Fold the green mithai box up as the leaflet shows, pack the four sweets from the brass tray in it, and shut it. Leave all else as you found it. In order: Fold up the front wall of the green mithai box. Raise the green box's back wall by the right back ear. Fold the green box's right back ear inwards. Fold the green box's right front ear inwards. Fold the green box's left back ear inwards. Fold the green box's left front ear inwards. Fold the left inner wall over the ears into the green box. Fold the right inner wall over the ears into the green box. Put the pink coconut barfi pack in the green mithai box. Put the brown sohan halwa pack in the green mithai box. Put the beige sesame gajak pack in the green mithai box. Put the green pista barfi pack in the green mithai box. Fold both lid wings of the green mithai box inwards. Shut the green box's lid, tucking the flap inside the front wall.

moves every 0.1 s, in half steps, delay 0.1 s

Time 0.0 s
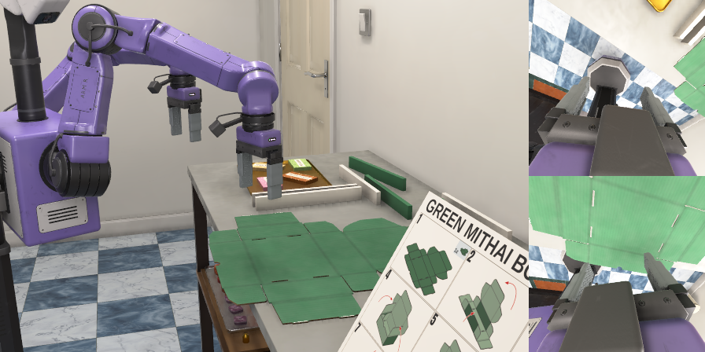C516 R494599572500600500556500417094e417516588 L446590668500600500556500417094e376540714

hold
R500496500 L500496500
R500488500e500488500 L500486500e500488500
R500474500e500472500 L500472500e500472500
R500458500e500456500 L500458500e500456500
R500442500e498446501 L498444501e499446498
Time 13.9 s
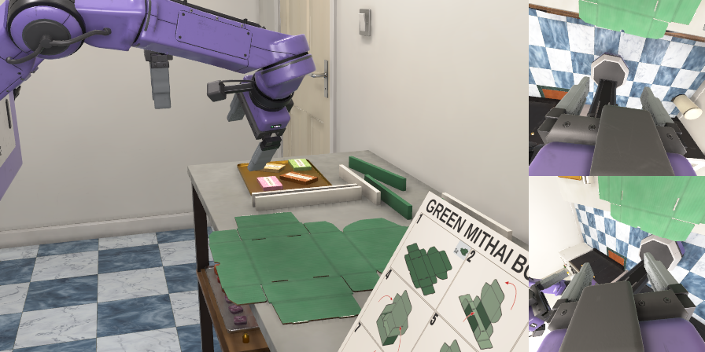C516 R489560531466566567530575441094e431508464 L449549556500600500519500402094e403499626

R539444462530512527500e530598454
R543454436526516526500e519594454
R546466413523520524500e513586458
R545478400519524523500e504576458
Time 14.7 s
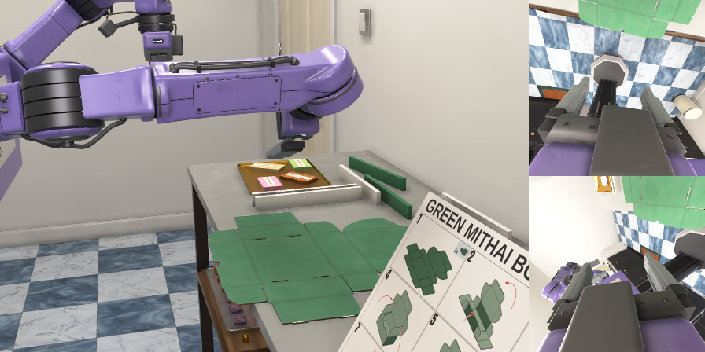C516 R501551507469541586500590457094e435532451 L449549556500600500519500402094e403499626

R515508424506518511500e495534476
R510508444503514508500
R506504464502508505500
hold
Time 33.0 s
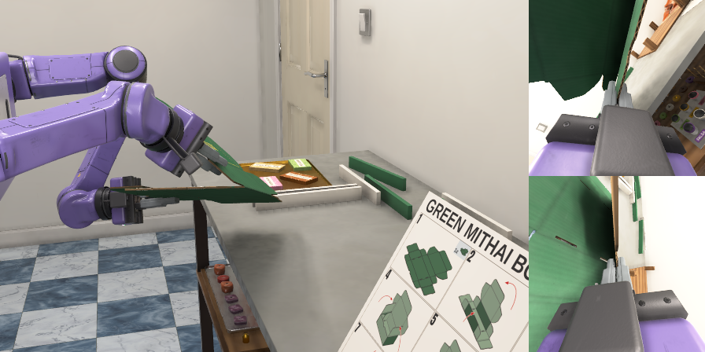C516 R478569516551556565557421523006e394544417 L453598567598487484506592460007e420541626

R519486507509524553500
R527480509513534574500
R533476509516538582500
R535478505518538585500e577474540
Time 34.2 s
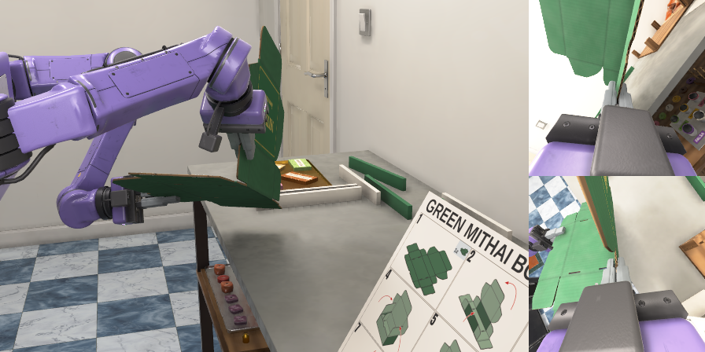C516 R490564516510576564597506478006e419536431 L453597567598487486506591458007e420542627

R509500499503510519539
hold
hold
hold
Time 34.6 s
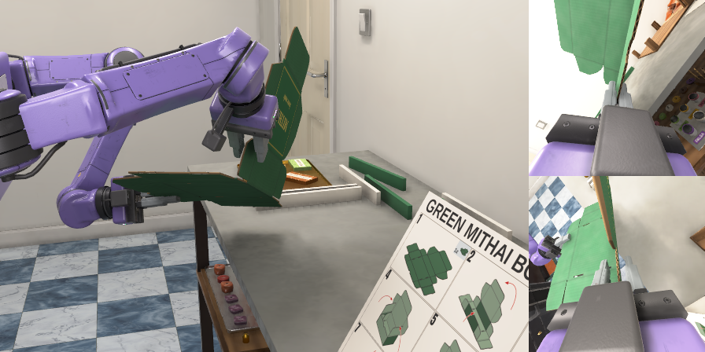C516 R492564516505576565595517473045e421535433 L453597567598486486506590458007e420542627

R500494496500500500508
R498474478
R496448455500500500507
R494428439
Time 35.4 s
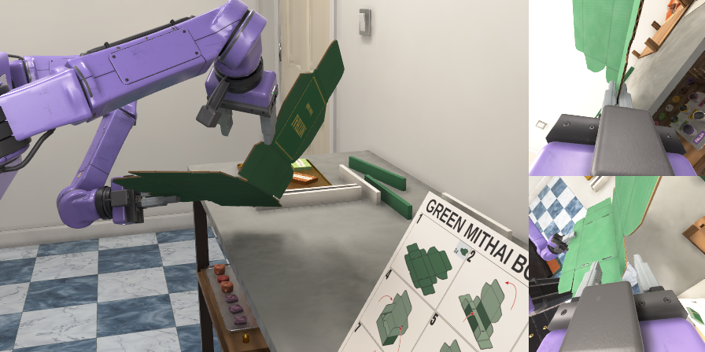C516 R491552505505576565595517473060e417533430 L453597567598486485506590458007e420542627

hold
hold
hold
hold
L505516504509490504500
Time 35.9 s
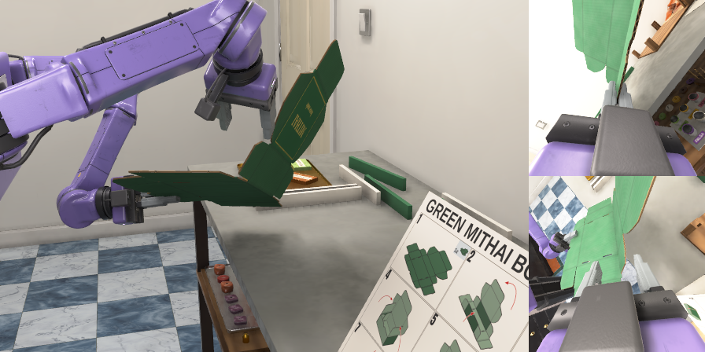C516 R491551504505576565595517473060e417533430 L453597567598487485506590458007e420542627

L507534509519482506500
L510548513527474509500
R500504500502502501493 L511554515530472510500
R509522495503510508500 L511554515530470510500
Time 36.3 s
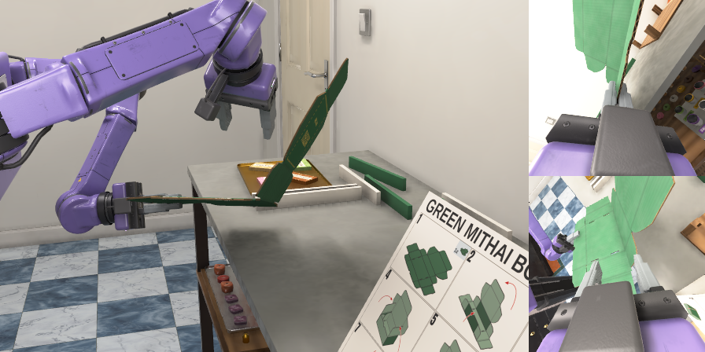C516 R491551504505576565595517473053e417533430 L455603569600492496506595470007e420548626

R517546490505520515494 L511556515532470511500
R523564486506530522500e501522496 L511558515532470511500
R528574485507534525494e498524495 L511562515532472513500
R528578485507536526500e500526496 L510568513527474513500
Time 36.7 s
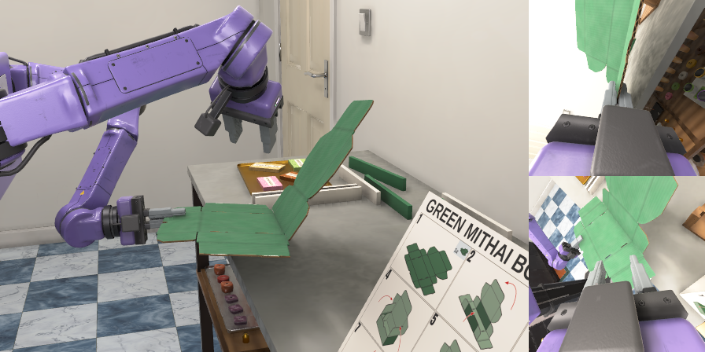C516 R494559503506574566588527462041e417535429 L456612571599498511503599488007e419557624

R528578485507536526494 L508572512523478513500
R527576487507534525500 L505576509516484513500
R528578490507534525494 L502576505508492518500
R529578492507534525500 L503558503499496534500
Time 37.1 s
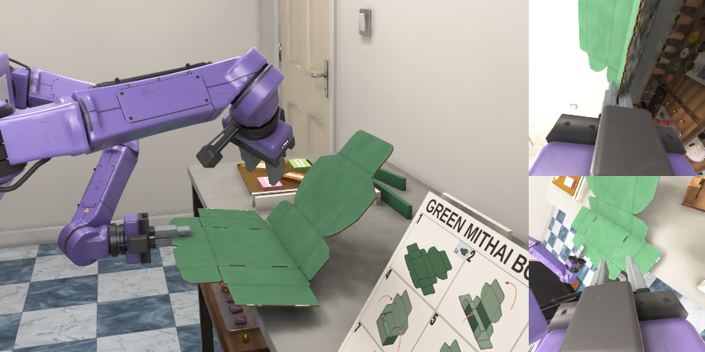C516 R498571501509573568575540448029e417538429 L458624573598504521496600498007e419564620

R530580495505532524494 L504534501490498552500
R530578501506530522500 L506514502486498566500e518384509
R531580504504530521495 L506504502483500573500e510374530
R531578508505530519500 L504498501484500578500
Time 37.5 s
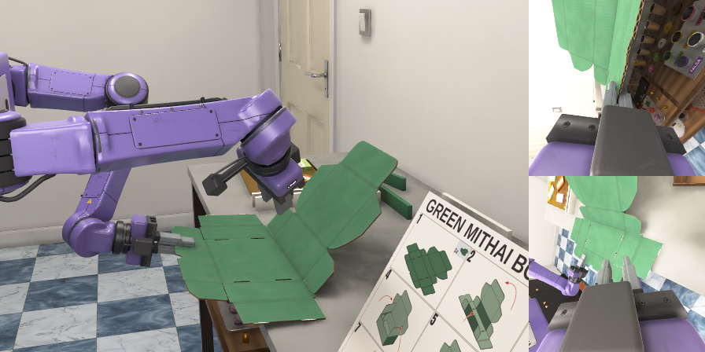C516 R503584500511572569560551438017e419541431 L459628573592533521468594493007e421550620

R532578511505528519496 L504494501483500579500e485392559
R531578515505526519500 L504494500482500581500
R533578515505526519496 L506492500482500581500
R532576517505526519500 L509490499482500581500e472450564
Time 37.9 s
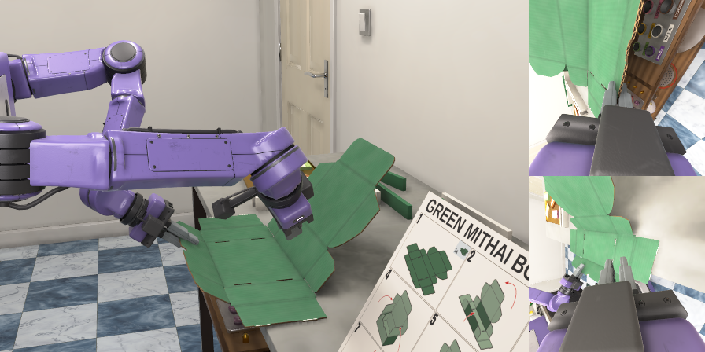C516 R508596502513571569544558432009e423544434 L460627574571569517433572485007e419535629

R533576520506526517500 L511490500483500579500e476470555
R530576521506526517500 L513492501483500579500e483494543
R532578522504524517491 L514494502481500579500e491510527
R533578520504524517500 L514496502481500579500e500526511
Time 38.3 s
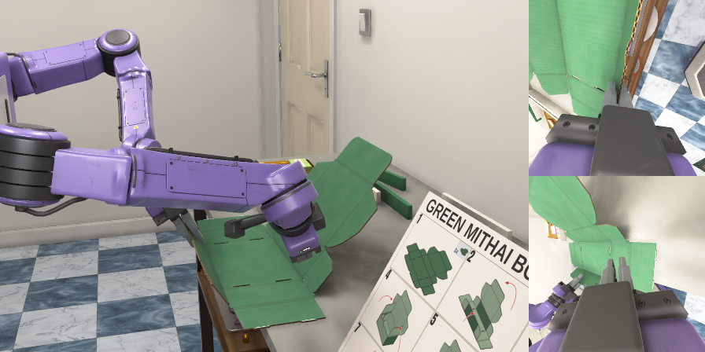C516 R513607505515570569529564429000e428547439 L461625574536593509410537480007e415532636

R531574519504522517500 L514498502483502575500e509538495
R523554513504518512500 L511502500486502557500
R514530508 L504504500
hold
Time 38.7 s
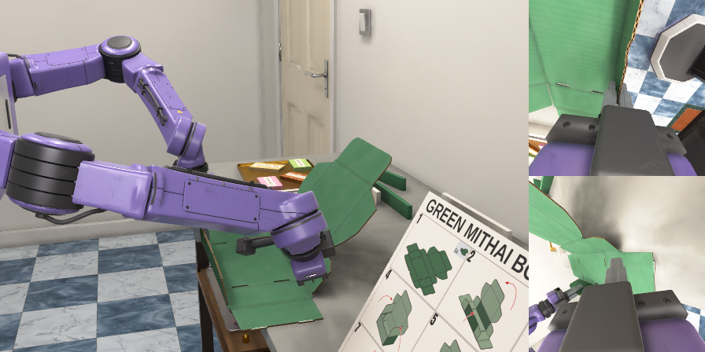C516 R517617508517570569517567428000e432551444 L463624574506600502403507478007e416535636

hold
hold
hold
R529510514500504496500
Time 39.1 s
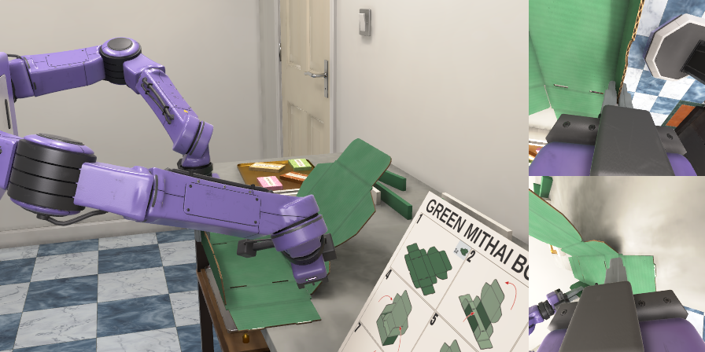C516 R517617508518570569516567428000e432551445 L463624574503600501402503478007e416536636

R554518526501508492500
R577526538503510488500
R583528544503512488500
R573534553502510490500
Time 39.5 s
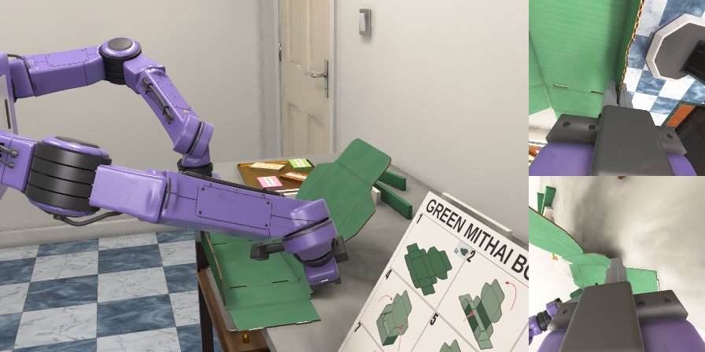C516 R526620512523569569516567428000e437555454 L463624574503600501402503478007e416536636

R555538566501508492500
R534540576
R512536578
R484518550497500501500e500506506
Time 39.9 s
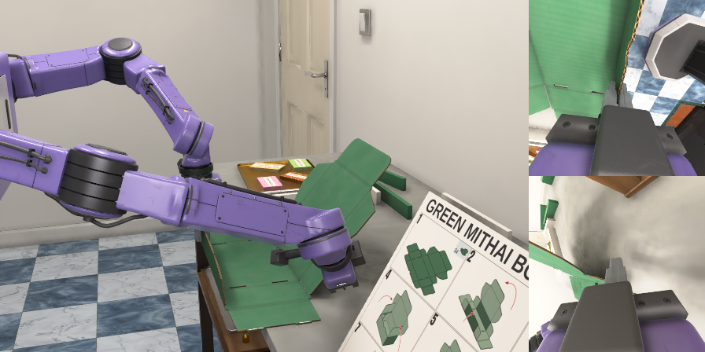C516 R533626523528567569516567428000e441560467 L463624574503600501402503479007e416536636

R457500515497498503500
R440482489496494505500
R428476480495492507500
R423474488494492509500
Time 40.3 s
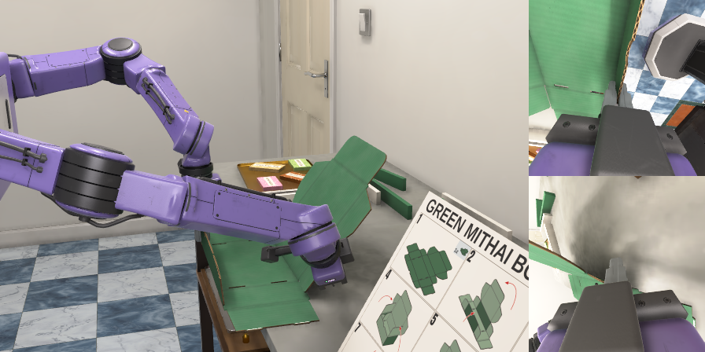C516 R526625524525569568516566426000e439557458 L463624574503600501402503479007e416537636

R421474498494492509500
R425474515491494505500
R432476529488496502500
R441480545484500498500
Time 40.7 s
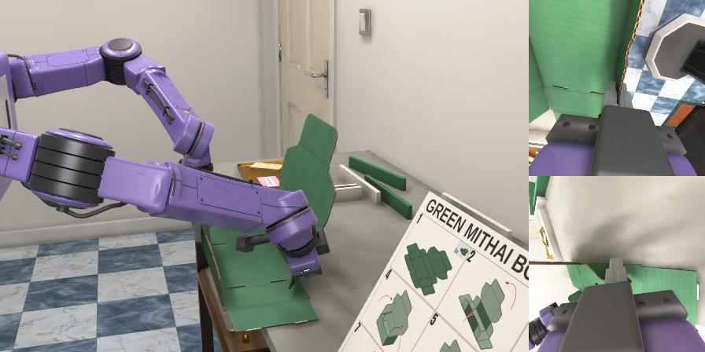C516 R515622525521572566516564425000e436551451 L463625574503600501402503479007e416537636

R453486557481502494500e508444512
R467494566478502491500e517446533
R478502571476502490500
R492512572472502489500
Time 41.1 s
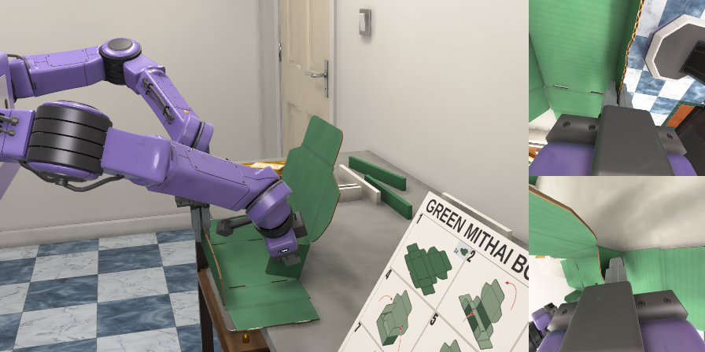C516 R508620534525579556517553417000e438541453 L463624574503600501402503479007e416537636

R501520572470502488500
R513528570470502488500
R520534562470502488500
R519526544
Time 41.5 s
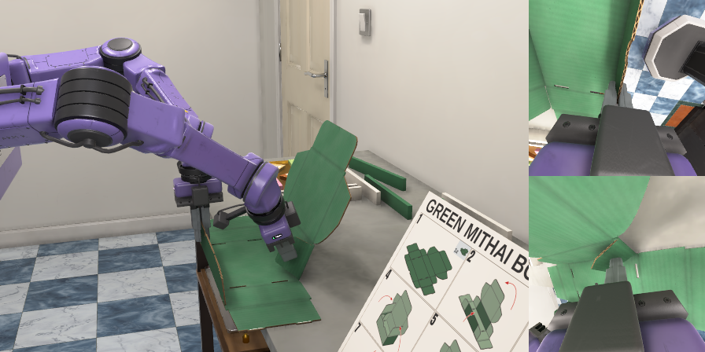C516 R509624545530585543519539410000e443533470 L463624574503600501402503478007e416537636

R512516524487500495500
R507506509
R503502503
hold
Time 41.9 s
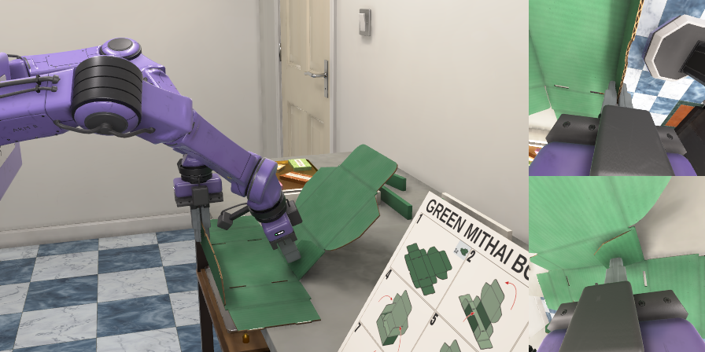C516 R510625548532587538520533408000e444532476 L463624574503600501402503478007e416537636

R501500498502500501500
R492488482511500504500
R483474461520500508500
R481468441528498511500
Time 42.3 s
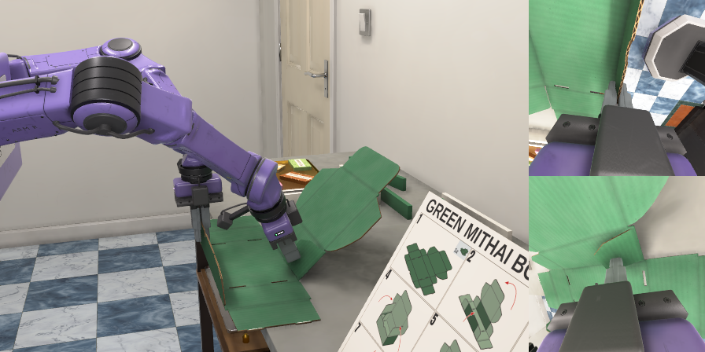C516 R509624546531586542519537409000e443533471 L463624574503600501402503478007e416537636

R485468429532498513500
R497476423532496513500
R505484422530496512500
R507490440
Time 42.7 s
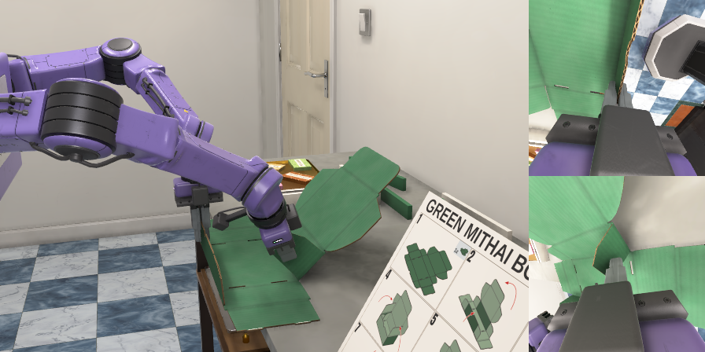C516 R508620535524580555518553417000e438539454 L463624574503600501402503478007e416537636

hold
hold
R501500496502500501500
hold
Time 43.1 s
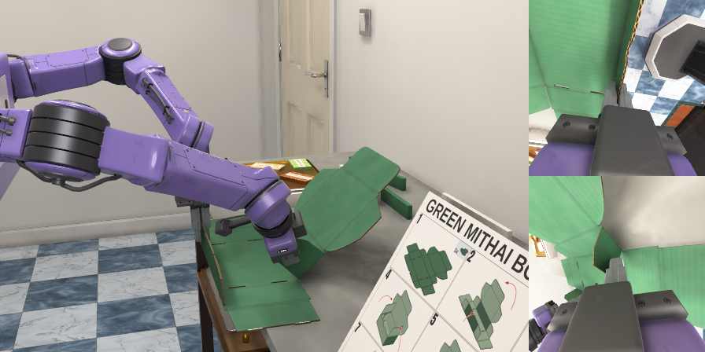C516 R508619531523577560517557420000e436542450 L463624574503600501402503478007e416537636

hold
hold
R509508467504498506500
R509514435504496510500e484534476
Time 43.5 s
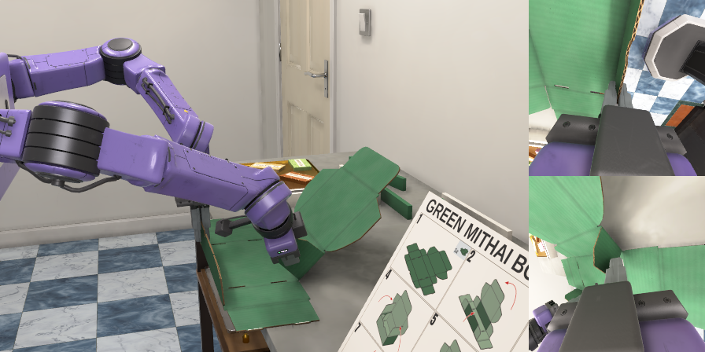C516 R508619530523577560517557420000e436542450 L463624574503600501402503479007e416537636

R482520411497492514500
R441522405484490517500
R406520412474486517500
R389518418468486520500
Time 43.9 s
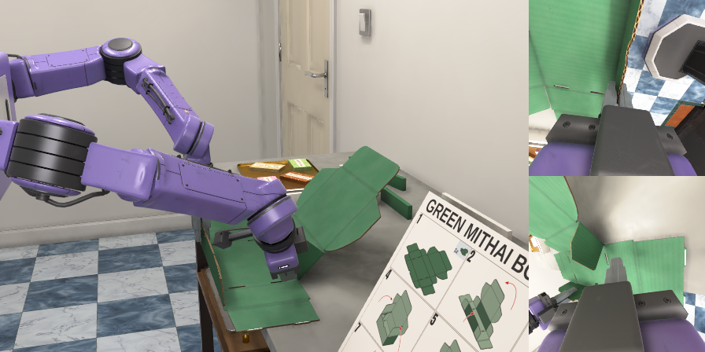C516 R503622516513581557516555418000e431544443 L463624574503600501402503479007e416537636

R376520428466486521500e456470450
R369520440466486521500
R367520461466486521500
R373518490469486518500
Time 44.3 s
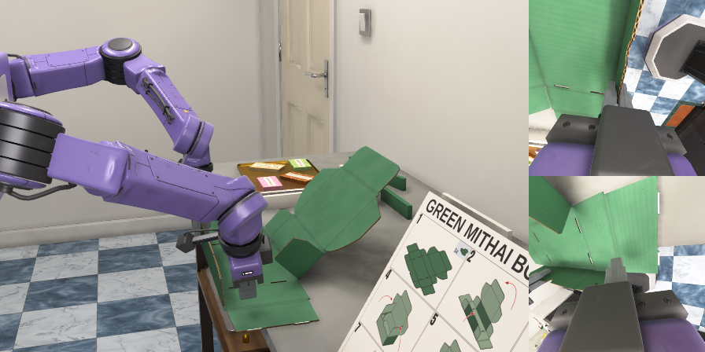C516 R486625507502590544517543411000e426540437 L463624574503600501402503479007e416537636

R398514534477490514500
R432508572e530482534
R485502574e541488547
R530496553e543496550
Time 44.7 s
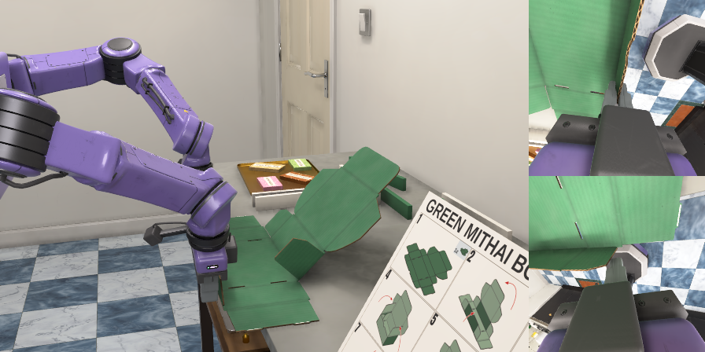C516 R471627511494594533519534408000e425536436 L463624574503600501402503479007e416537636

R561492536497498501500e542500551
R573490532496498500500e542502556
R570490541495498502500
R560492554493498506500
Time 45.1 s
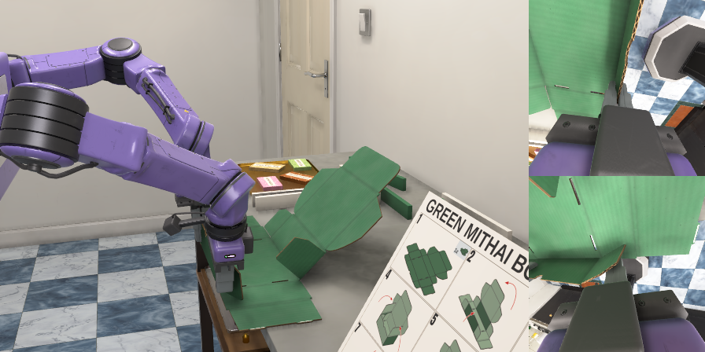C516 R480626518492595531520532407000e433536447 L464624574503600501403503478007e416537636

R544494567491496511500
R528496576489494517500
R508500581488492523500
R489502582488492525500
